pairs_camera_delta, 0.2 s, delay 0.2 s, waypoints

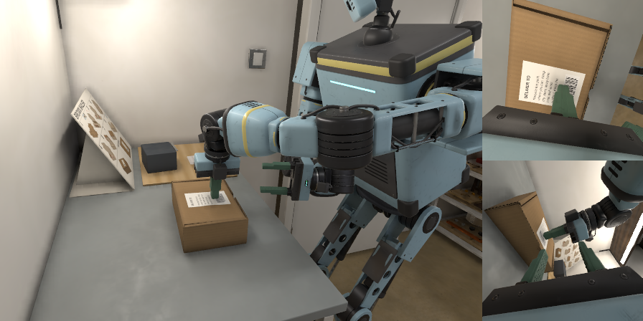R 66 48 845, -100 -3 -6, 5 -91 -40, 60. L -72 91 859, -10 85 52, 95 -7 29, 0. Base. Camera 1301, 5 -92 -38

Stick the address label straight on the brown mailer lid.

R: position x=+0 y=+0 z=-1 rotation rx=+0.0 ry=+0.2 rz=+0.6 | L: position x=+20 y=+2 z=+8 rotation rx=+0.1 ry=-0.4 rz=-0.1 | base forward=+0 left=+0 turn_left=+0.0
